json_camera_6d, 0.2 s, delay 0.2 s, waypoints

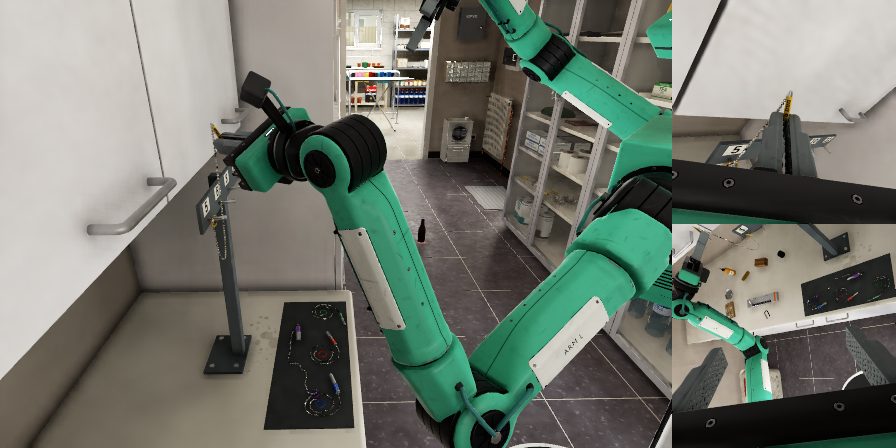R 165 -387 809, -47 87 -14, -5 13 99, 110. L -150 -111 562, -76 -18 62, 55 -70 46, 4. Camera 671, 0 -91 -42
{"right": {"position": [0.165, -0.387, 0.809], "rotation": [-0.880, -0.475, 0.013, -0.053, 0.125, 0.991], "gripper": 0.110}, "left": {"position": [-0.150, -0.111, 0.562], "rotation": [-0.349, -0.694, -0.629, 0.547, -0.696, 0.465], "gripper": 0.004}}

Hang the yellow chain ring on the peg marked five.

{"right": {"position": [0.165, -0.386, 0.809], "rotation": [-0.877, -0.480, 0.020, -0.045, 0.125, 0.991], "gripper": 0.110}, "left": {"position": [-0.133, -0.029, 0.601], "rotation": [-0.407, -0.668, -0.622, 0.525, -0.729, 0.439], "gripper": 0.003}}
